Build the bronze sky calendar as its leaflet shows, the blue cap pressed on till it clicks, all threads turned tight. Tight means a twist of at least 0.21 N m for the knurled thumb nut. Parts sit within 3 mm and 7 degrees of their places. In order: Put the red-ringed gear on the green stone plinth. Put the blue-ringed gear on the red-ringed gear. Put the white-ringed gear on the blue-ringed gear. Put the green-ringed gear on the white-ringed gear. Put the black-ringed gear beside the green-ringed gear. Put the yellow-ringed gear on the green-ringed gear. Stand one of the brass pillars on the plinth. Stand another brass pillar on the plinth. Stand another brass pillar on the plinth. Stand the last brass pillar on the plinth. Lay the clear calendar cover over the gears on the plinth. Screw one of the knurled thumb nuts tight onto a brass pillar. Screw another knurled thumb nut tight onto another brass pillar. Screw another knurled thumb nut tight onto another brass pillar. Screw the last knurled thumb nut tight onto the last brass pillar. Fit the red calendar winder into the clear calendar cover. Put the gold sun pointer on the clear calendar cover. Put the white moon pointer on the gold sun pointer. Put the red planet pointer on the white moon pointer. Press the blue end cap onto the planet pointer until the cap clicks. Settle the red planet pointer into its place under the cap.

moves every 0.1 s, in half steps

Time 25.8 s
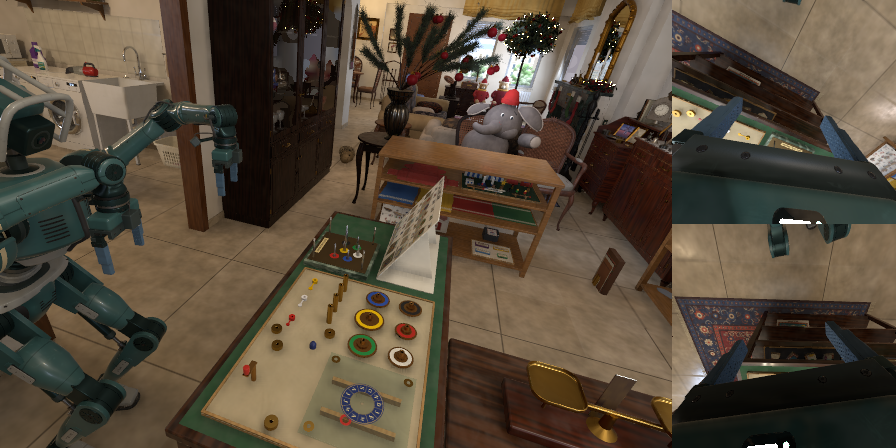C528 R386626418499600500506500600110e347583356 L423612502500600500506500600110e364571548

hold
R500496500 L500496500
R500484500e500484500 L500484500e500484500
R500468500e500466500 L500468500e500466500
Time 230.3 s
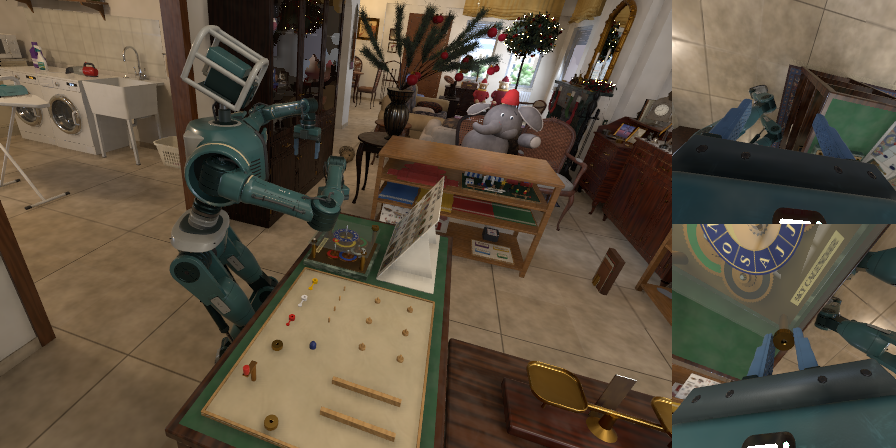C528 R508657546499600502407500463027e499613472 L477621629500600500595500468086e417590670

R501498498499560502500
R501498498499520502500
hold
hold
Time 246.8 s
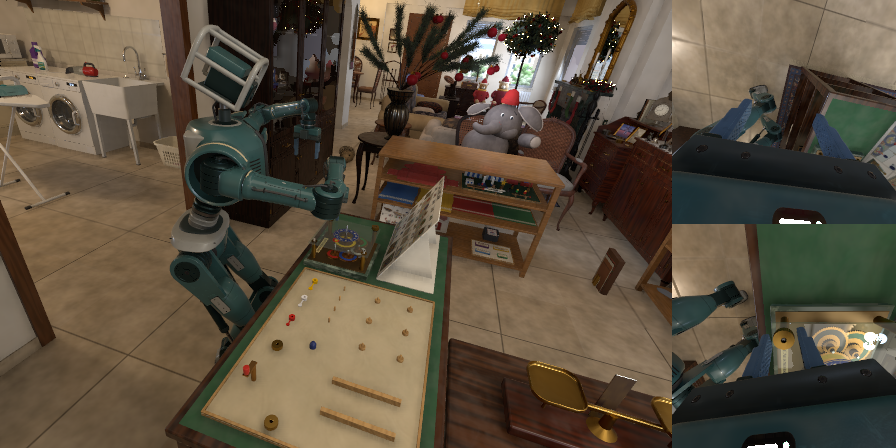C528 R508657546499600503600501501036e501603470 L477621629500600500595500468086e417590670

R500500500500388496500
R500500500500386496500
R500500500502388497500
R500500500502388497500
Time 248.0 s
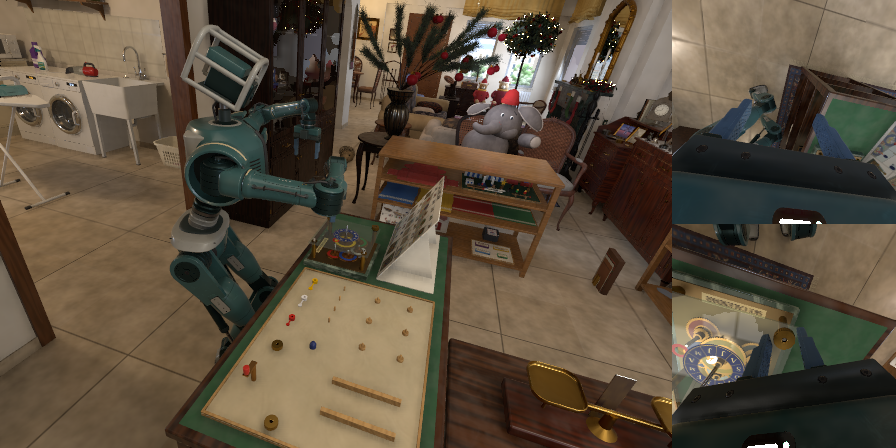C528 R508657546498600503479497598036e501600470 L477621629500600500595500468086e417590670

hold
hold
hold
R500500500500510500500
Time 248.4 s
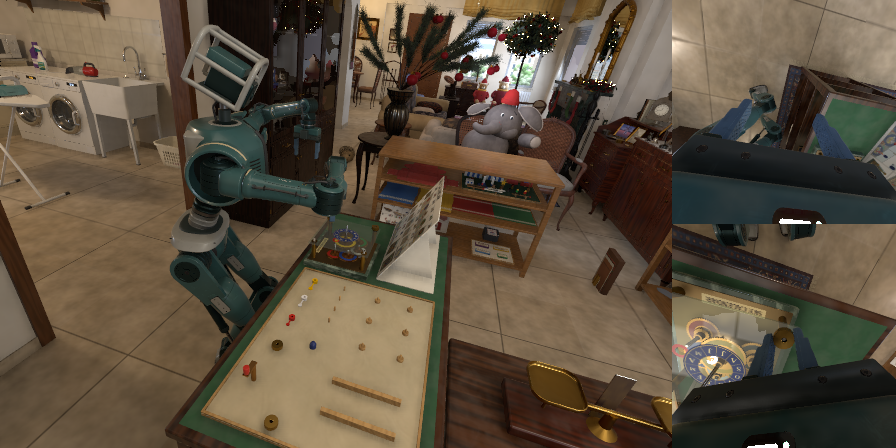C528 R508656546498600503480497598027e501600470 L477621629500600500595500468086e417590670

R500500500499546502500
R500500500498582503500
R500500500498596503500
R500500500500600504500
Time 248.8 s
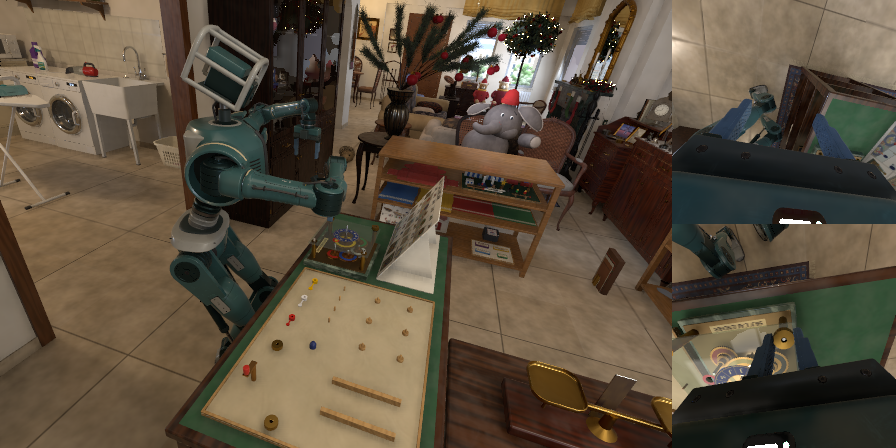C528 R508656546499600503531498595027e501601470 L477621629500600500595500468086e417590670

R500500500500598504500
R500500500498598503500
R500500500498600503500
R500500500497600505500
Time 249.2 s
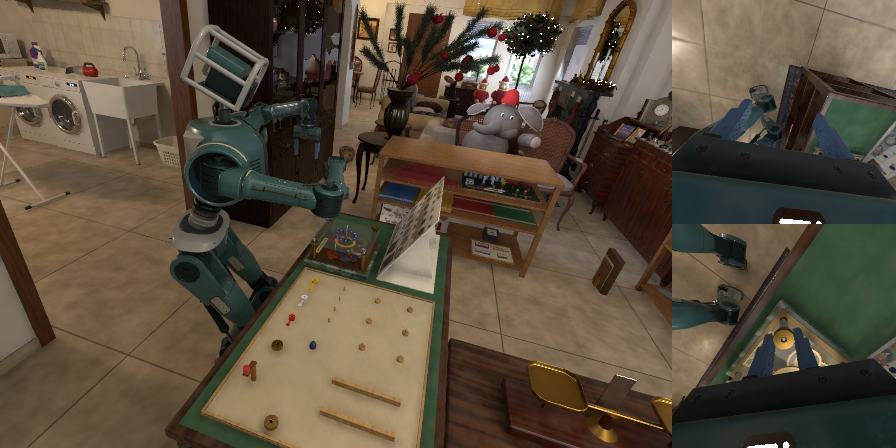C528 R508656546499600503588499547027e501602470 L477621629500600500595500468086e417590670

R500500500499600506500
R500500500499598506500
R500500500500598504500
R500500500499602506500
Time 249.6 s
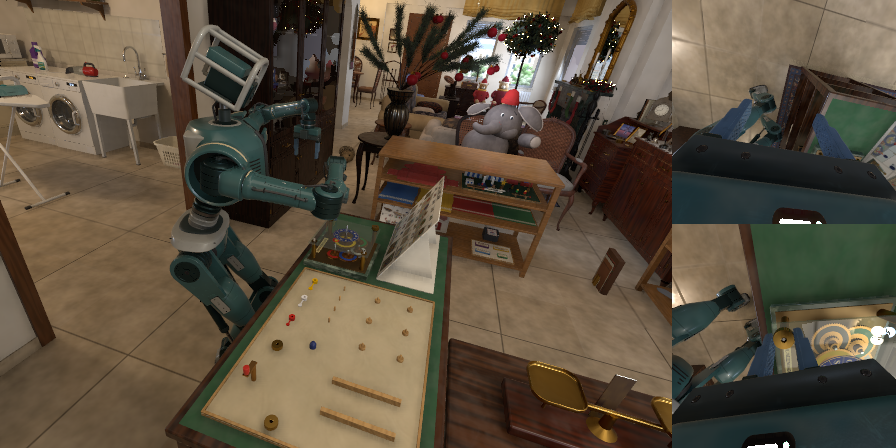C528 R508656546499600503596501474027e501603470 L477621629500600500595500468086e417590670

R500500500499600506500
R500500500499600506500
R500500500500598504500
R500500500500594504500
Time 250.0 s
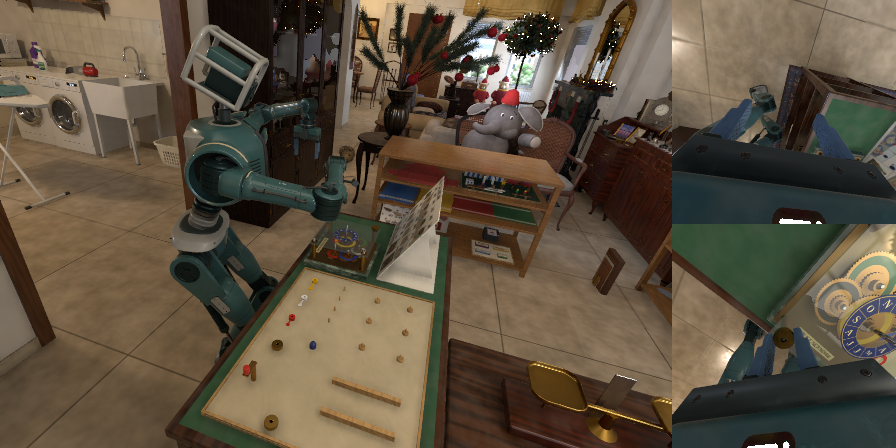C528 R508656546498600502552502415027e501604470 L477621629500600500595500468086e417590670

R500500500501568503500
R501500498501544503500
R501500498501534503500
R501500498502530501500
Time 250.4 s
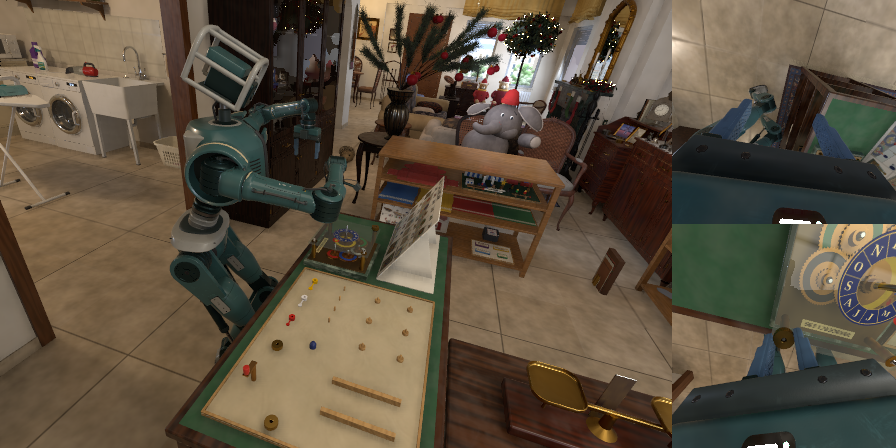C528 R508656546498600502514502401027e501605470 L477621629500600500595500468086e417590670

R501500498502522501500
R500500500500498500500
hold
hold
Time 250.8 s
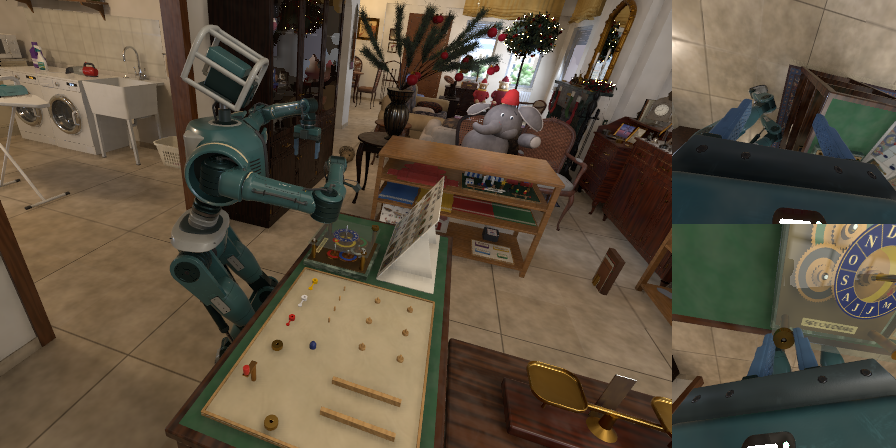C528 R508656546498600502509502400027e501605471 L477621629500600500595500468086e417590670

hold
hold
R500500500500512500500
R500500500500524500500
R500500500500528500500
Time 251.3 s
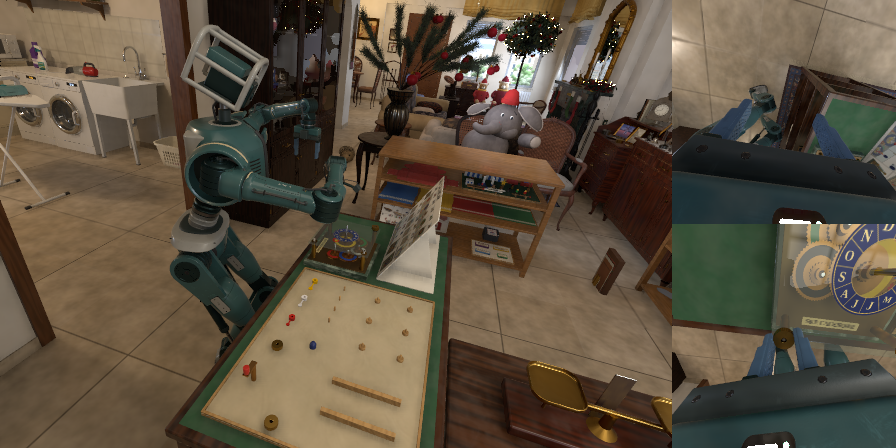C528 R508656546498600502501502400027e501606471 L477621629500600500595500468086e417590670

R500500500499524502500
R500500500502516501500
hold
hold
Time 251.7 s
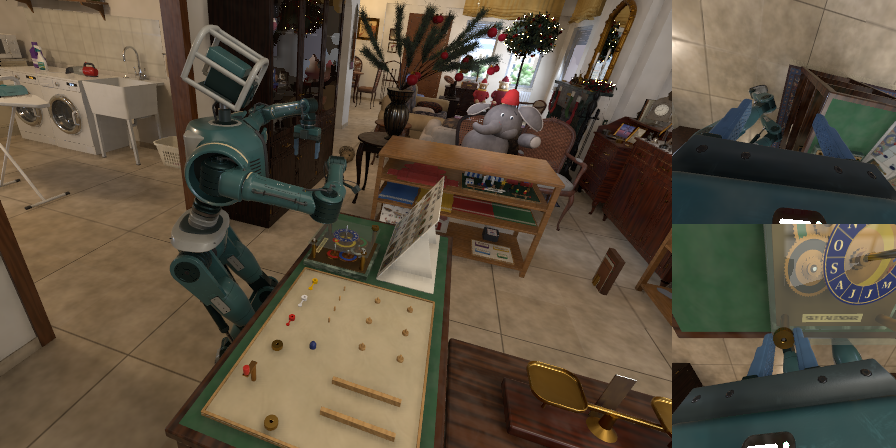C528 R508656546498600502490502401027e501606470 L477621629500600500595500468086e417590670

hold
hold
R500500500500506500500
R500500500500510500500
R500500500502512501500
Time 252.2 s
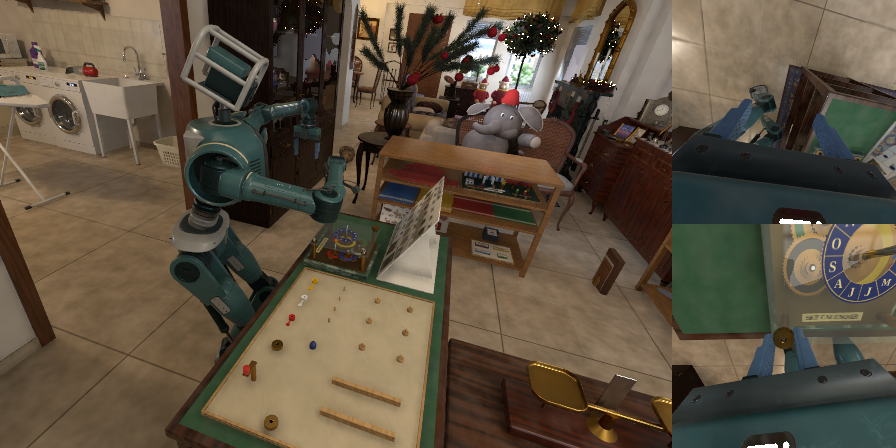C528 R508656546499600502487502401027e501606471 L477621629500600500595500468086e417590670

R500500500502510501500
hold
hold
R501500498500502500500
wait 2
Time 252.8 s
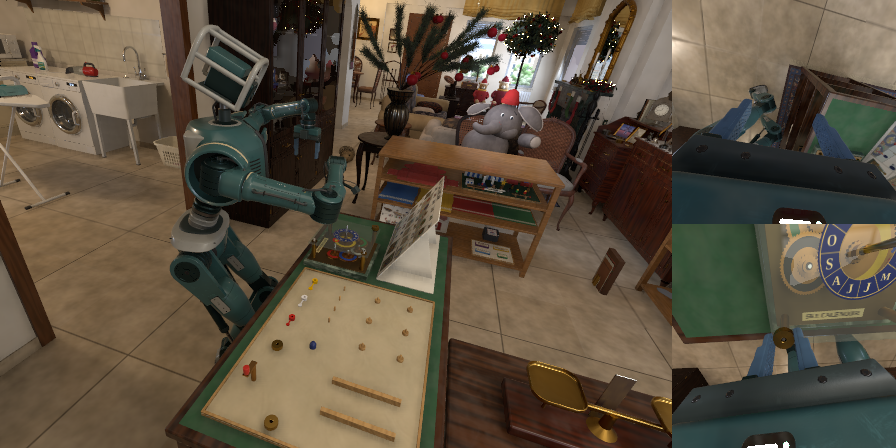C528 R507656546498600502483502401027e501606470 L477621629500600500595500468086e417590670

R500500500500508500500
R500500500500516500500
R500500500500516500500
R500500500500512500500
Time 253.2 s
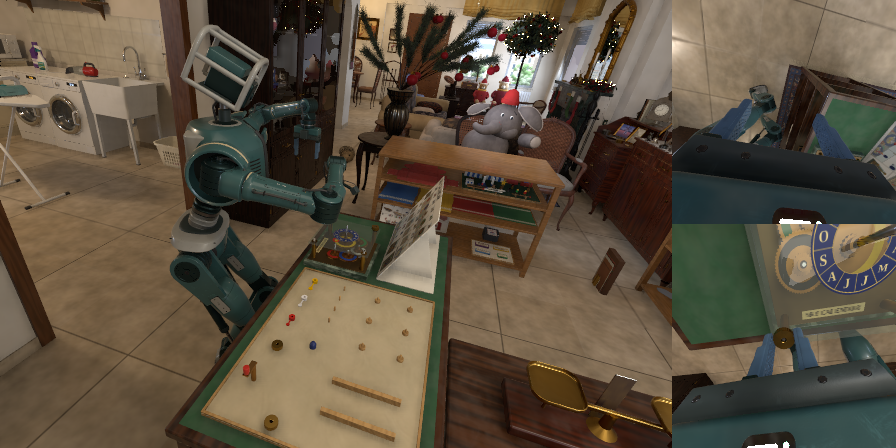C528 R508656546499600502475502403027e501606471 L477621629500600500595500468086e417590670

R500500500502508501500
hold
hold
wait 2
R500500500500510500500
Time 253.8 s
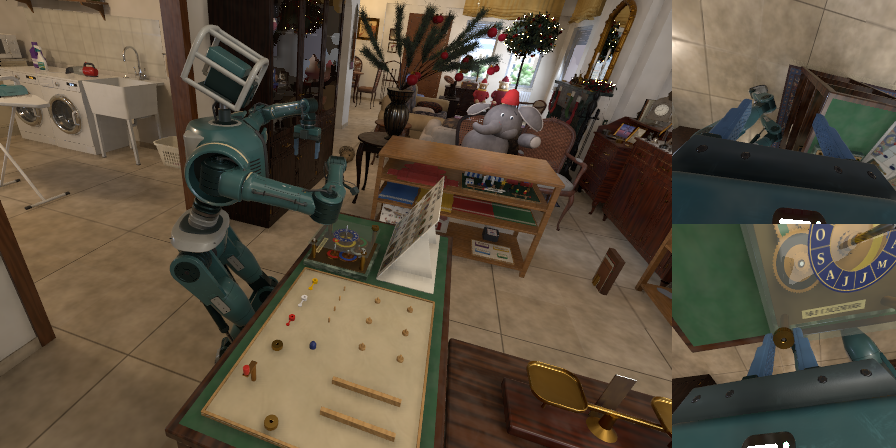C528 R508656546498600502472502404027e501606470 L477621629500600500595500468086e417590670

R500500500500518500500
R500500500500516500500
R500500500502512501500
R500500500502508501500
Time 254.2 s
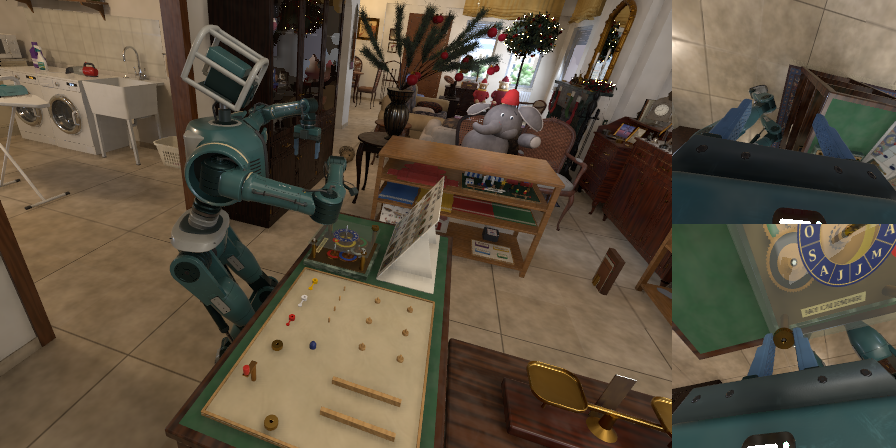C528 R508656546498600502462501407027e500607471 L477621629500600500595500468086e417590670

hold
R500500500500502500500
hold
hold
R500500500500510500500
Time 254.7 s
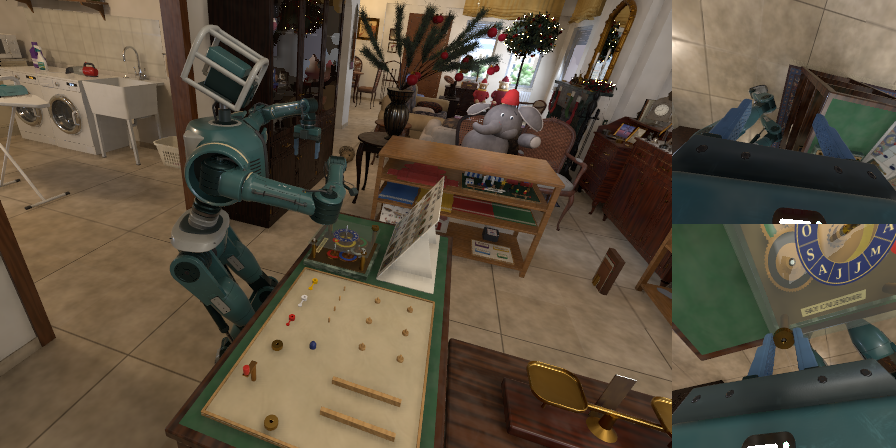C528 R508656546498600502460501408027e500607471 L477621629500600500595500468086e417590670

R500500500500518500500
R500500500502518501500
R498500499502516501500
hold
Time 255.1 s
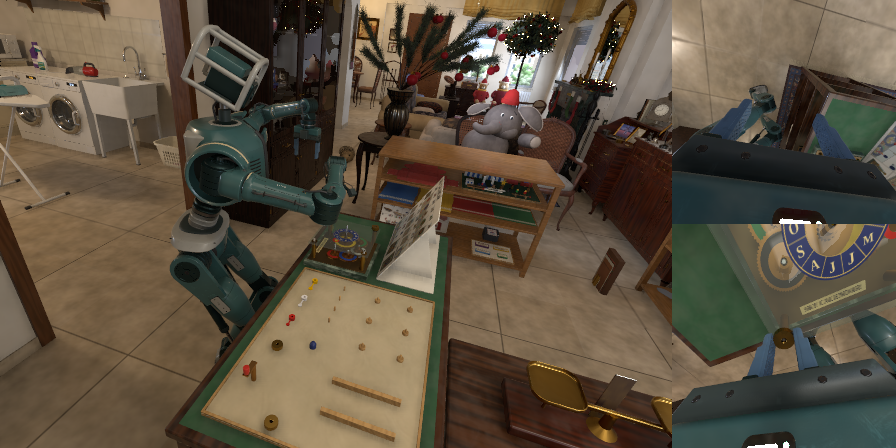C528 R508656546498600502451501413027e500607470 L477621629500600500595500468086e417590670

hold
hold
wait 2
R500500500500502500521
hold
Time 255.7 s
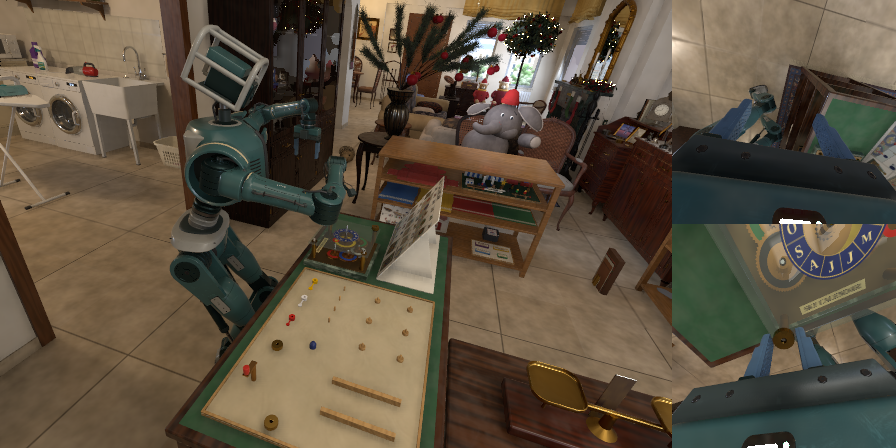C528 R508656546498600502450501413037e500607470 L477621629500600500595500468086e417590670

R500500500500502500500
hold
hold
hold
R500494500
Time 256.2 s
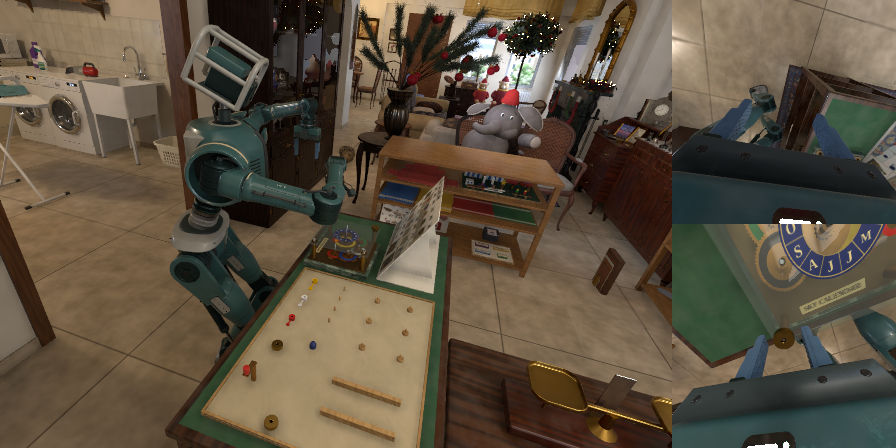C528 R508656546498600502450501414048e500607470 L477621629500600500595500468086e417590670

R500484500
R497470489500496500500
R493456470500490500500
R486460442500484500500
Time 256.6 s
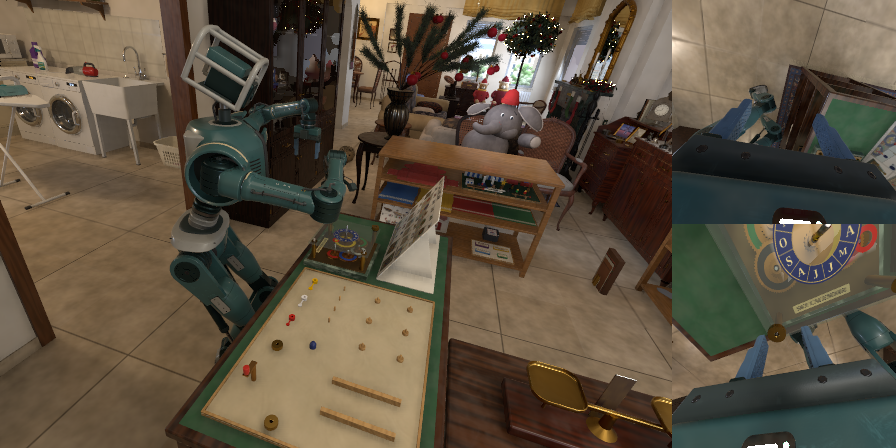C528 R507649542498600502454501411048e501604468 L477621629500600500595500468086e417590670

R481478416500474500500
R478494402498468499500
R478502402498464499500
R479506408497464501500
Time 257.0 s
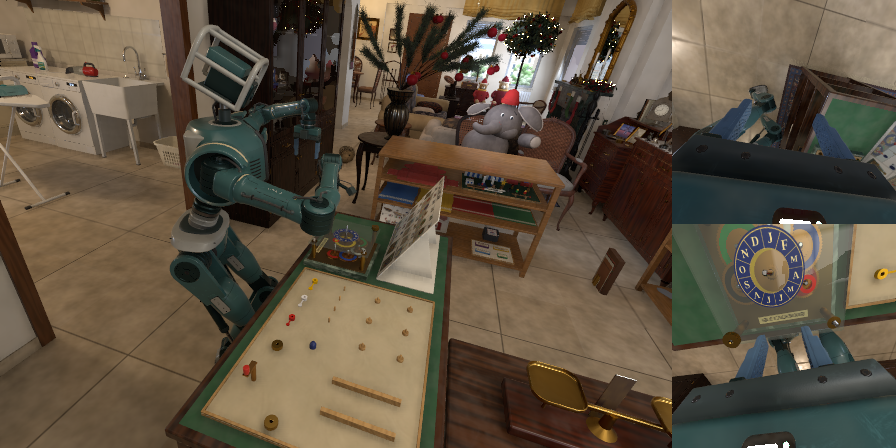C528 R502647521498600502477501403048e495603448 L477621629500600500595500468086e417590670

R479508415497464501500
R479510419500462500500
R481508423500464500500
R483506424498464499500
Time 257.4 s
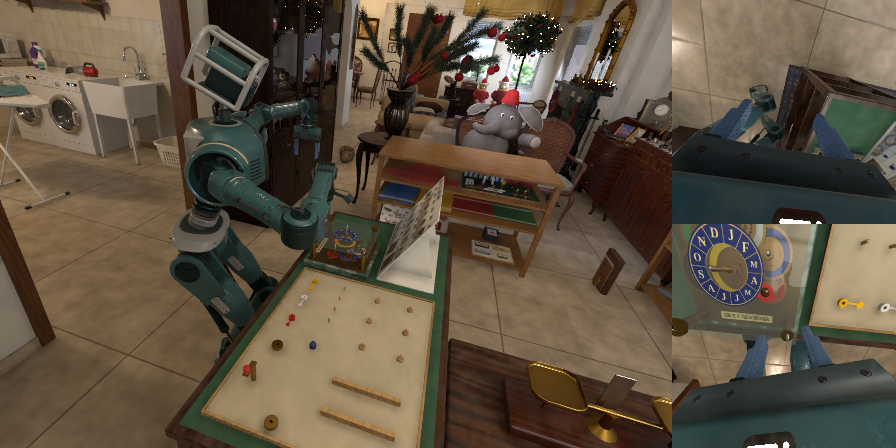C528 R498649503498600501505501400048e485603431 L477621629500600500595500468086e417590670

R484508427498464499500
R484508430497464501500
R484506430497464501500
R485506432498464499500
